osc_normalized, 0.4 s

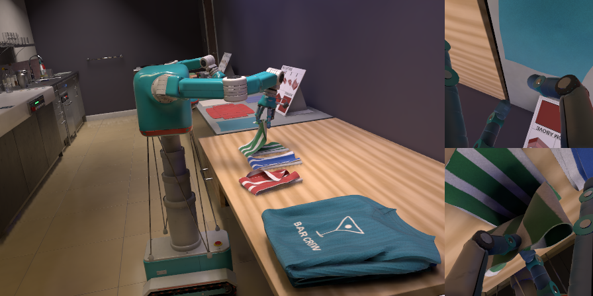R 440 -245 928, -33 -4 -94, -94 -13 33, 0, tips 0 -5 119, 84 0 118, 0 8 121, -75 0 122. L 344 336 1001, 45 -33 -83, -67 49 -56, 30, tips 0 22 123, 92 0 112, 0 -22 123, -96 0 109. Base. Camera 164 -1988 1357, 5 96 -29, 99 -8 -11

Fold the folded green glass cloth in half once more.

[0.165, 0.022, -0.165, -0.018, 0.113, 0.000, 1.00, 0.000, 0.000, 0.000, 0.000, 0.000, 0.000, 0.000, 0.000, 0.000, 0.000, 0.000, 0.000, 0.000, 0.000, 0.000, 0.000, 0.000, 0.000, 0.53, 0.000, 0.000, 0.000, 0.000, 0.000, 0.000, 0.000, 0.000, 0.000, 0.000, 0.000, 0.000, 0.000, 0.000, 0.000]
